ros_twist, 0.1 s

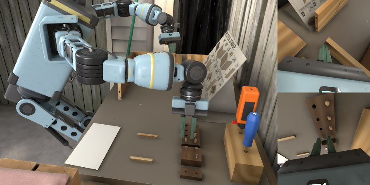R 446 -679 69, -9 -24 -97, 92 -39 1, 20. L 607 -88 137, 7 -60 -80, -99 -11 0, 0. Base. Camera 154 -1257 551, 19 87 -46, 98 -22 0

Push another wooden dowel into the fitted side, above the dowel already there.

right_twist: {linear: {x: 0.000, y: -0.001, z: -0.034}, angular: {x: 0.00, y: 0.00, z: 0.00}}
right_gripper: {position: 0.020}
left_twist: {linear: {x: 0.000, y: 0.000, z: 0.000}, angular: {x: 0.00, y: 0.00, z: 0.00}}
left_gripper: {position: 0.000}
cmd_vel: {linear: {x: 0.000, y: 0.000}, angular: {z: 0.00}}
